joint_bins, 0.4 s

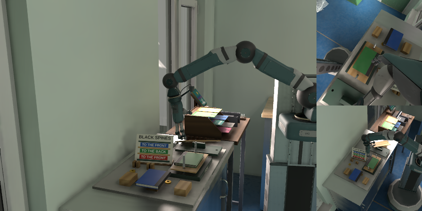R joints 92 50 67 75 -68, 15 -538 207, -54 41 -73, 74 -18 -65, 96, tips 15 -25 116, 21 118 116, 4 119 117. Torso joints 792. Base. Camera 1576 -431 667, -96 -15 -22, -15 99 -2

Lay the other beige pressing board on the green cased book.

135 117 139 112 176 255 128 128 128 128 128 128 128 128 128 128 128 128 128
